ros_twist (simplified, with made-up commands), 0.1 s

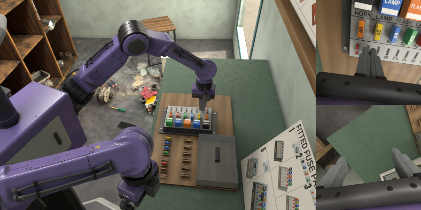R 489 3 293, 0 0 -100, 0 100 0, 94. L 431 579 81, 0 0 -100, -95 -30 1, 4. Base. Camera 701 -223 905, -39 61 -69, 88 47 -7

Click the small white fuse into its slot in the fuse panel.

right_twist: {linear: {x: 0.000, y: 0.000, z: 0.000}, angular: {x: 0.00, y: 0.00, z: 0.00}}
right_gripper: {position: 0.094}
left_twist: {linear: {x: -0.004, y: 0.003, z: -0.015}, angular: {x: 0.00, y: 0.00, z: 0.00}}
left_gripper: {position: 0.000}
cmd_vel: {linear: {x: 0.000, y: 0.000}, angular: {z: 0.00}}
